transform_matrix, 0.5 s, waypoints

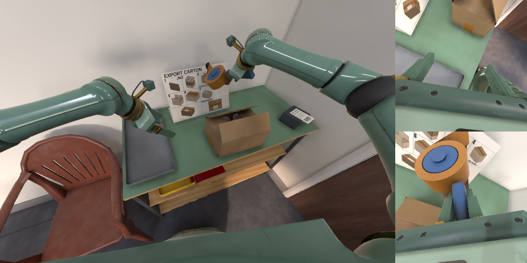R 684 -233 344, 69 3 -72, 57 -63 52, 22. L 473 71 275, 26 -51 -82, -89 -45 -1, 100. Base. Head -7 50. Camera 129 -9 632, 64 -8 -77, -12 -99 0
right matrix: 0.441 0.573 0.691 0.684 0.775 -0.631 0.029 -0.233 0.453 0.523 -0.722 0.344; gripper: 0.022
left matrix: 0.370 -0.891 0.262 0.473 -0.734 -0.454 -0.505 0.071 0.569 -0.006 -0.822 0.275; gripper: 0.100
base: 0.000 0.000 0.000
head: -0.121 0.872

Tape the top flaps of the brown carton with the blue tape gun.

right matrix: -0.021 0.762 0.647 0.672 1.000 0.015 0.016 -0.304 0.002 0.647 -0.763 0.364; gripper: 0.000
left matrix: 0.290 -0.934 0.210 0.508 -0.768 -0.358 -0.531 -0.031 0.571 -0.007 -0.821 0.270
head: -0.118 0.872
